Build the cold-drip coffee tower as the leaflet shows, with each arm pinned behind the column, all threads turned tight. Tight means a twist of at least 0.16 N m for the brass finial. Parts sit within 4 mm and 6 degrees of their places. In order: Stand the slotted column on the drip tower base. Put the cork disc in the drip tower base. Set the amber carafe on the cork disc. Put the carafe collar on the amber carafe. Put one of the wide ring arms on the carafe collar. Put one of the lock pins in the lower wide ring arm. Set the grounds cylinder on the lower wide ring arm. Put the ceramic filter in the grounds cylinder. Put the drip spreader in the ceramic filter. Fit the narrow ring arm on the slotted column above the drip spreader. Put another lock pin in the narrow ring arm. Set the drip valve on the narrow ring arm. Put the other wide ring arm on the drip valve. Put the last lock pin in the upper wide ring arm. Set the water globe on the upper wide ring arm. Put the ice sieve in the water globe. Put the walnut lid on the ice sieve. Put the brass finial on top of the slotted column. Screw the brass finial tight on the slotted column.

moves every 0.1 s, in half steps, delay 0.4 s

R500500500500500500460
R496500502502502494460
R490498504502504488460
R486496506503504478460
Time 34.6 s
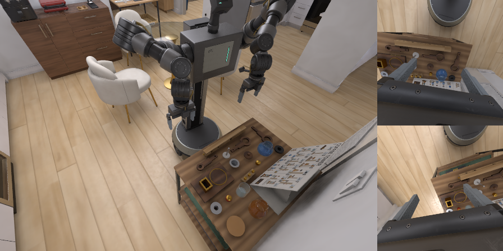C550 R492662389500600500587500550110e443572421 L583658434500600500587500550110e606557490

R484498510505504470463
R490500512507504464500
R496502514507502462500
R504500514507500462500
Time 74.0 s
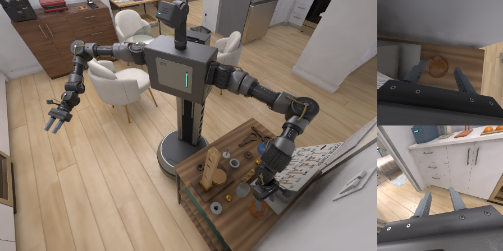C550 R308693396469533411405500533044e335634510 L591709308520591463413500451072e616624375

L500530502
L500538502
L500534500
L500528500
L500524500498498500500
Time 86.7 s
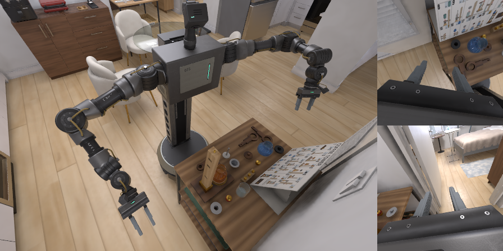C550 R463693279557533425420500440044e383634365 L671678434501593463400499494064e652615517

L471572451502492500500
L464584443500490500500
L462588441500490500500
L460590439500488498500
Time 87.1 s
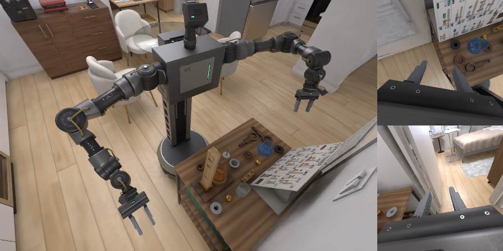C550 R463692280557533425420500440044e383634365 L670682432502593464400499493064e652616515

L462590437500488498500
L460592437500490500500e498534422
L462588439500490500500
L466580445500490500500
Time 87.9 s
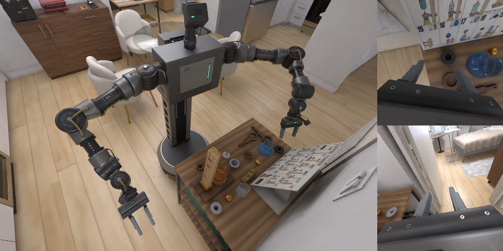C550 R463693279557533425420500440044e383634365 L656716408507594466402499479078e653628489

hold
hold
hold
hold
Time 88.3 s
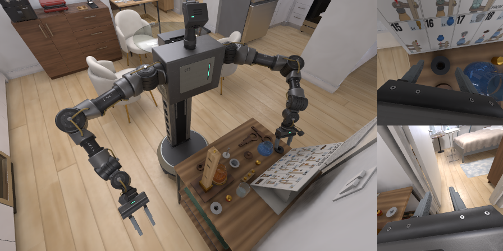C550 R463693279557533425420500440044e383634365 L651728400509594467403500475078e651635478

hold
hold
L500518502
L498534504502500502500
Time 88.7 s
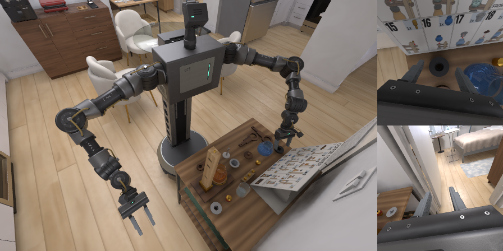C550 R463693279557533425420500440044e383634365 L651729400509594467403500474078e651635477

L498540504
L500530500
L500522500
L500510500500500500474
L500504500
L500504500
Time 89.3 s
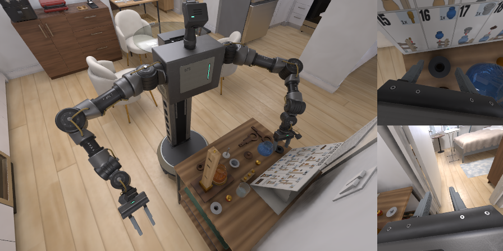C550 R463693279557533425420500440044e383634365 L650733400508594467403500475078e650638476

hold
hold
hold
L498478500
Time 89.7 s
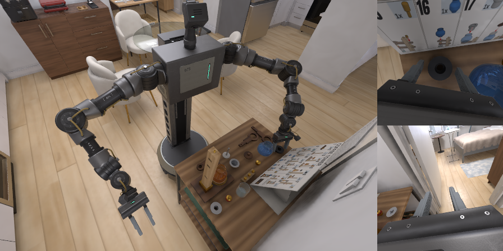C550 R463693279557533425420500440044e383634365 L651736400508594468403500474078e650640476

L496452500500498500493
L492422496498496500504
L484408494498494500500
L478396491500494500500e504438498
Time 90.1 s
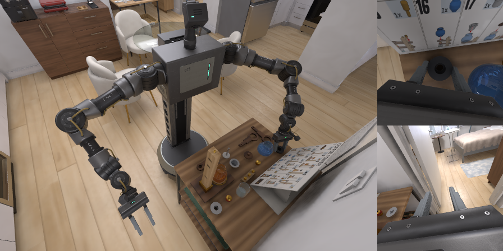C550 R463693279557533425420500440044e383634365 L650737400508594468403500474058e650640476

L470392485
L451398477502502500500
L431416470502508500500
L413442461500518500500
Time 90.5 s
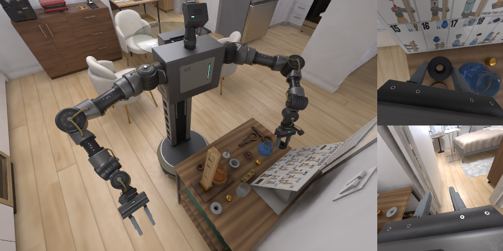C550 R463693279557533425420500440044e383634365 L649724399509594467404499472057e651633478

L399468455500526500500
L390486451500530500500
L388494451500532500500e466490425
L391498453500532500500e462490425
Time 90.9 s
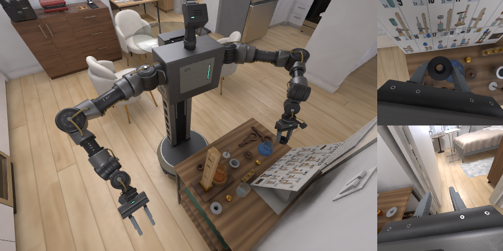C550 R463693279557533425420500440044e383634365 L640704395509594467404500473057e650622474

L391498453500532500500
L389500453500532500500
L391498453500532500500
L391496453500532500500
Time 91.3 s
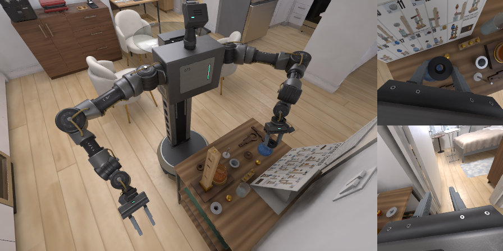C550 R463693279557533425420500440044e383634365 L619699386503594466400500492057e645619461

L391496453500532500500
L391498453500532500500
L389498453500534502500e430496434
L389496453500534502500
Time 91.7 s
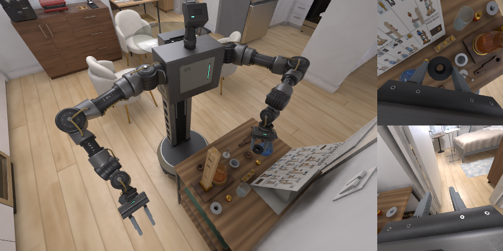C550 R463693279557533425420500440044e383634365 L593699375495594467402501518057e635618445

L393496453498532500500
L395496455498530500500
L403498457500528500500
L423502460500522500500
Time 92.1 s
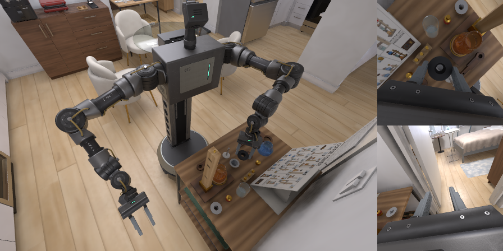C550 R463693279557533425420500440044e383634365 L574699366488594469407500537057e622618431

L443510464498516500500
L469522477498510500500
L490528488
L500522498
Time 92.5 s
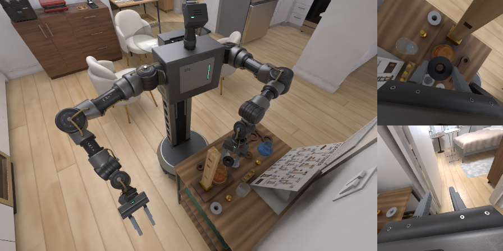C550 R463693279557533425420500440044e383634365 L553698357481594472417500556057e606618419

hold
hold
hold
hold
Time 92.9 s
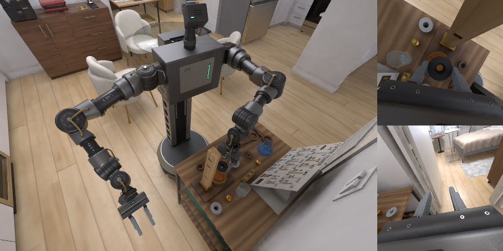C550 R463693279557533425420500440044e383634365 L545703351479594474422500563057e597620415

hold
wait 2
L500500500
L500504500
L498510502
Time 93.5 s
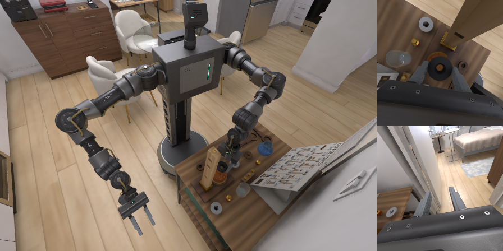C550 R463693279557533425420500440044e383634365 L545703351479594473422501563057e598621415

L498512502
L500512502
L500510502
L500512502
L500512500
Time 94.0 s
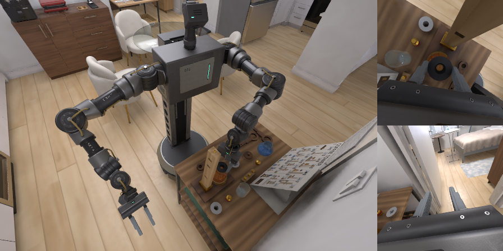C550 R463693279557533425420500440044e383634365 L545704351479594473422501563057e597622415

L500510500
L500506500
hold
hold
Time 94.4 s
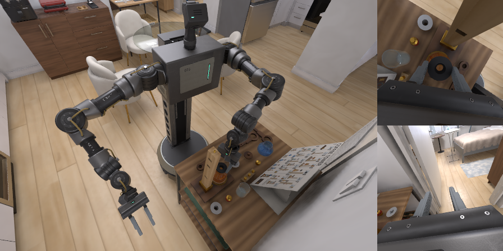C550 R463693279557533425420500440044e383634365 L544707351479594473422501563057e597624415

hold
L500502500502500500512
hold
hold
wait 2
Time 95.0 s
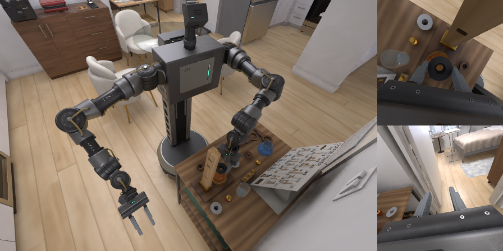C550 R463693279557533425420500440044e383634365 L544707351479594473422500563057e597624415

L502498502
hold
hold
hold
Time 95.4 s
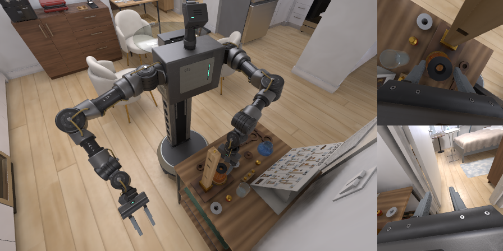C550 R463693279557533425420500440044e383634365 L544708351479594474422500563069e597624414

L504478508
L515458518498500500483
L533450537496498502500
L550458557494498506500
L566468572490500508500
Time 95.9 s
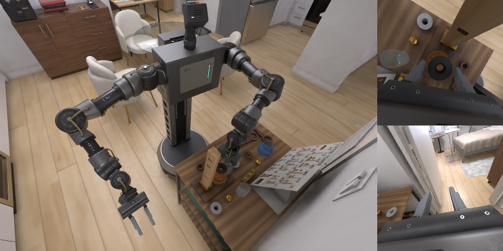C550 R463693279557533425420500440044e383634365 L545708351479594474422500563069e597624414

L572484582490502508500e610496579
L575510584490508508500e607514587
L570532582492512508500
L568550580492516508500
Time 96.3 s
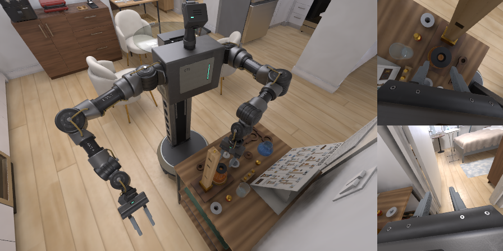C550 R463693279557533425420500440044e383634365 L550699358478593471422500562052e608619420

L564556578492518508500
L562564578492520508500
L558566578494518508500
L554568576494516508500
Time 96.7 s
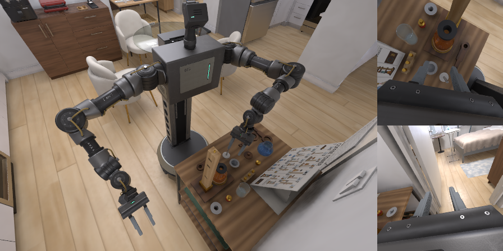C550 R463693279557533425420500439044e383634365 L564700375471590466424501566052e629622437

L550568575494514508500
L542566567496510506500
L534558559496508506500e518530565
L523546543496506504500
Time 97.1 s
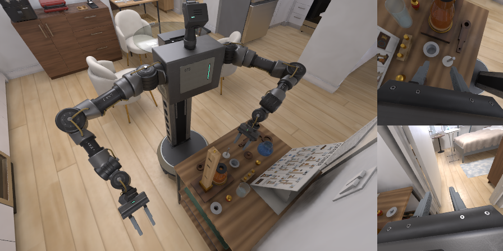C550 R463693279557533425420500439044e383634365 L577712390462586465433501575052e643633458

L519532531498504502500
L510518516
L504506506
hold
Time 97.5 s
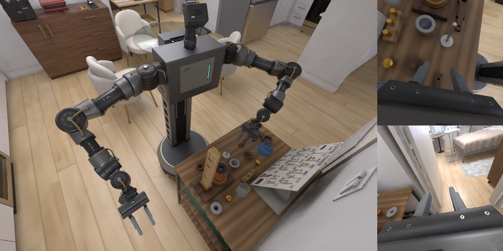C550 R463693279557533425420500440044e383634365 L586725404456583466440500580052e649642475

hold
hold
hold
hold
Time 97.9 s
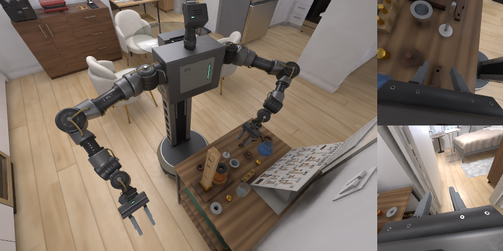C550 R463693279557533425420500440044e383634365 L588730408454582466441501581052e650644479

L514500510500500502500
L529500519
L543500529
L549500533500502500500
L551500532
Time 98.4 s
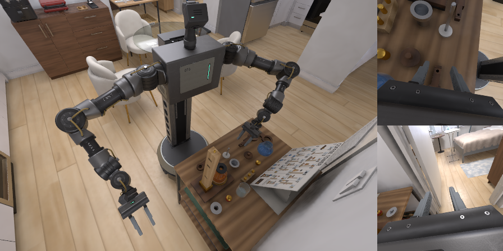C550 R463693279557533425420500440044e383634365 L588730408454582466441501581052e650644479

L545500529
L537500525
L525500519
L514500510
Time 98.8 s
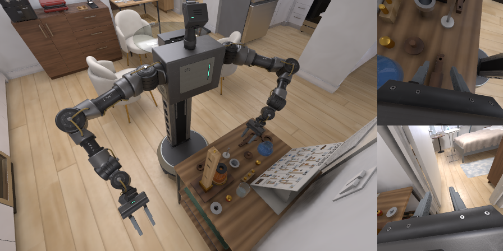C550 R463693279557533425420500440044e383634365 L597730414453582466441500581052e652643487

hold
hold
hold
hold
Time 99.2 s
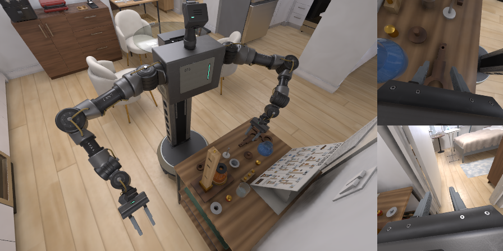C550 R463693279557533425420500440044e383634365 L604730419453582466442500581052e653641494

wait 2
L498516500500500502500
L498532502
L500538502
L500530502
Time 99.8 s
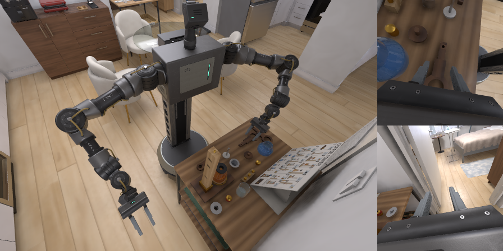C550 R463693279557533425420500440044e383634365 L604730419453582466442500581052e653641494

L500520500
L500510500500500500472
L500504500
hold
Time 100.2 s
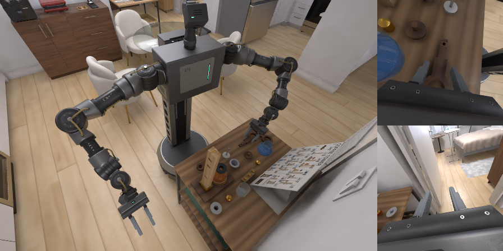C550 R463693279557533425420500440044e383634365 L604735419452581467442499581052e652644493

hold
L500500500
hold
hold
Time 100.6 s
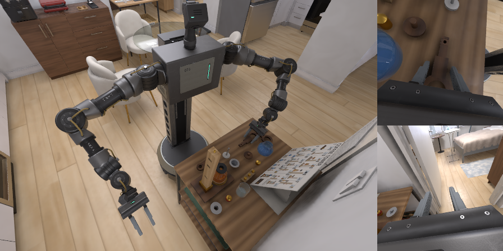C550 R463693279557533425420500440044e383634365 L604737419452581467442499581045e652646492

L498480498500498500500
L494460490e504476498
L479446471500496500500e504470484
L465446451500494500500
L450444435500492500500
L446442428500492500500
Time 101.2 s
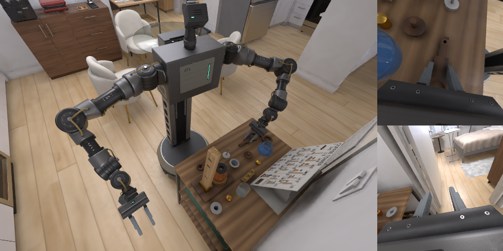C550 R463693279557533425420500440044e383634365 L603736419453581466441499581033e652645493

L444442426
L442442424500498500500
L438444424
L438446424498502498500e469468411
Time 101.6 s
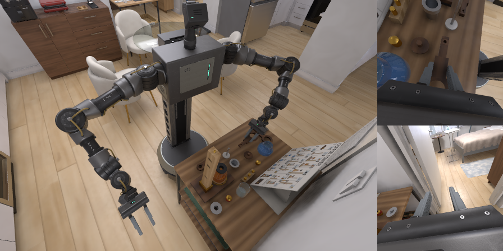C550 R463693279557533425420500440044e383634365 L597725410454581464438499579033e652640486

L438448426498504498500
L436446424500506500500
L436448426500506500500
L436450426
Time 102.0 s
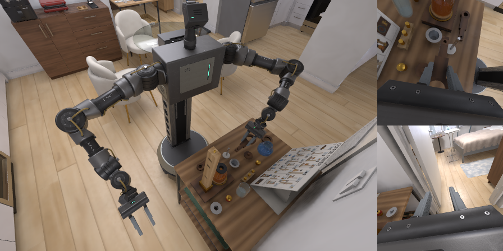C550 R463693279557533425420500440044e383634365 L586714395455581463436499577033e648636470

L434458426500504500500
L430462424
L430472426
L432480430498500498500
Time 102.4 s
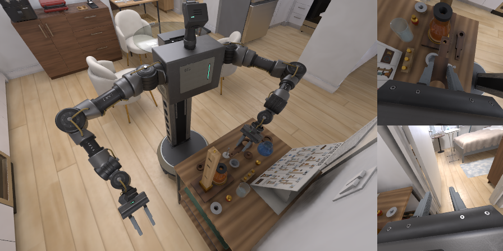C550 R463693279557533425420500440044e383634365 L573703379454582465439500579033e640630452

L442492444
L453500455
L469512471
L479518483
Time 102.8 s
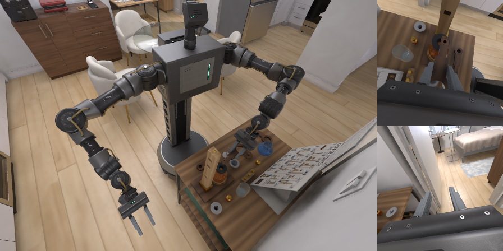C550 R463693279557533425420500440044e383634365 L559696364453582466441499580033e628626436

L492514492
L496506498
hold
hold
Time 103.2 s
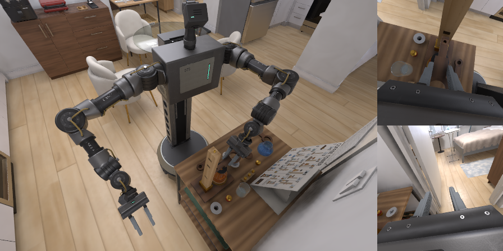C550 R463693279557533425420500440044e383634365 L550695355454582466441500581033e618626427

hold
hold
hold
hold
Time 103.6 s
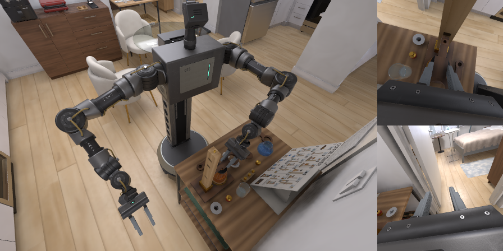C550 R463693279557533425420500440044e383634365 L548698353454582465441501580033e617627426

hold
L498498500
L494498496502502502500
L492496494
L490498494
L490498494
L490500494
L490500494
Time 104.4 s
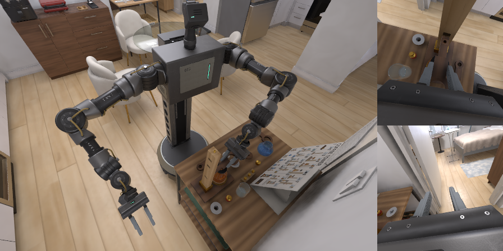C550 R463693279557533425420500440044e383634365 L547697353454582466441500581033e616627425

L490500492
L490498492
L490498492
L490500494
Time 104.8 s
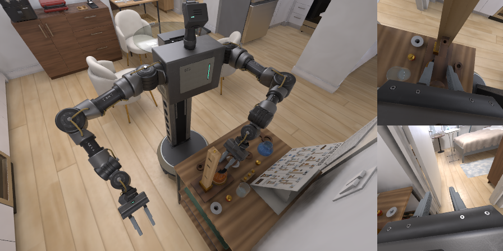C550 R463693279557533425420500440044e383634365 L545697352453582467441499581033e614627424

L490500494
L492500494
L492500492
L490500492
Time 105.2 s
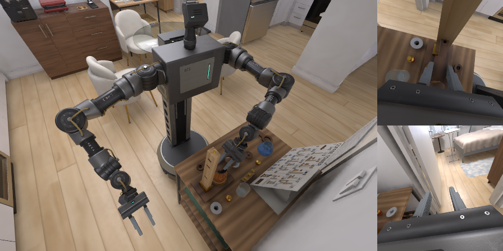C550 R463693279557533425420500440044e383634365 L543697350453582467441499581033e612627422

L490500492
L490500494
L490500494
L490500494
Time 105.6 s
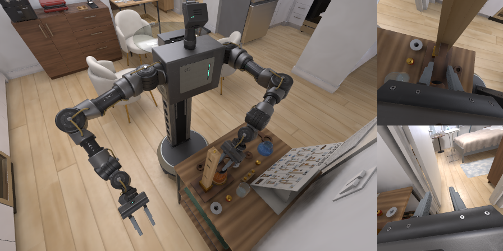C550 R463693279557533425420500440044e383634365 L541697349453582467441499581033e610627421

L490498492
L490498492
L490498492
L492500494
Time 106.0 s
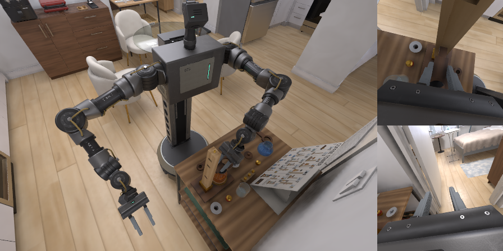C550 R463693279557533425420500440044e383634365 L539697347453582467441499581033e608628420

L492500494
L490500494
L490500494
L490500492
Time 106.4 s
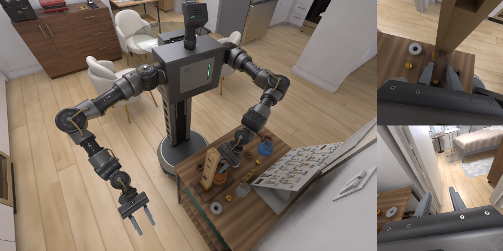C550 R463693279557533425420500440044e383634365 L537697346453582467441499581033e605627418

L492498492
L492498494
hold
hold
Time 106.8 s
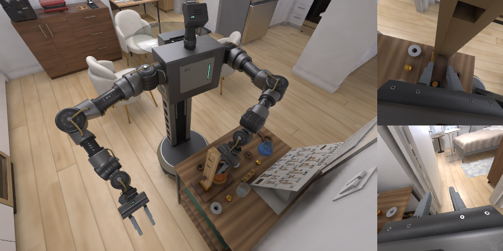C550 R463693279557533425420500440044e383634365 L535697345453582467441499581033e603628417

hold
L500500500498500502500
L500500500498502502512
hold
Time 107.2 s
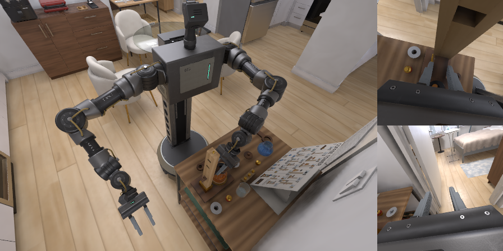C550 R463693279557533425420500440044e383634365 L534697343453582467441499581033e601627416

L500500502
L502500502
hold
hold
